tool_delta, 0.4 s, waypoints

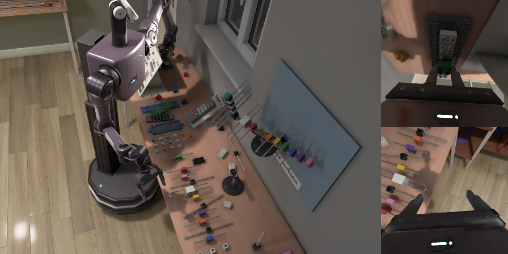R -56 1339 823, 34 88 -34, -71 0 -71, 110. L -74 1377 2014, -17 90 40, -92 0 -39, 30. Base. Camera 1448, 6 73 68, 100 -9 0

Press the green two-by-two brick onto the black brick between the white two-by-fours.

R500500500 L499500503500500500490 B500500500
